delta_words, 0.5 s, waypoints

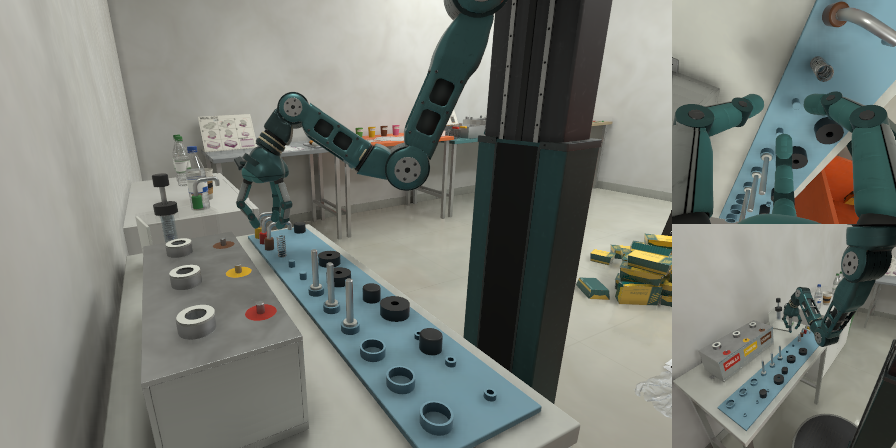R -156 255 821, 0 100 0, 94 0 34, 45, tips 0 -31 152, 27 15 153, -27 15 152. Base. Camera 376, -1 31 95, 100 4 0

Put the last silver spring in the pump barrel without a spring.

R right 11 down 31 away 55 cw 8 open 1t500501500i500500499m500500499 B500500500
